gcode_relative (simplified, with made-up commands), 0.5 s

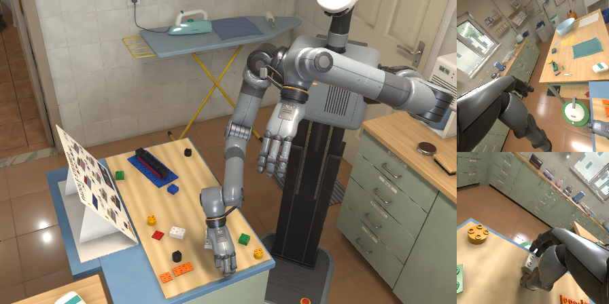R 553 -156 29, 0 1 -100, 79 62 0, 52, tips 17 12 124, 27 81 124, 6 81 125, -13 41 67. L 592 -45 538, 0 0 -100, -100 0 0, 96, tips 17 13 122, 29 -106 123, 6 -107 125, -18 -107 121. Camera 1415 115 1191, -75 -25 -62, -35 93 5

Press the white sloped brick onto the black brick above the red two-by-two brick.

T1 G91 G1 X0.7 Y0.2 Z-2.2 A0.0 B0.0 C0.0 S48.4
T1 M100 (thumb) 0.1 2.8 0.2
T1 M100 (index) 0.1 -2.7 0.0
T1 M100 (middle) 0.0 -2.9 0.0
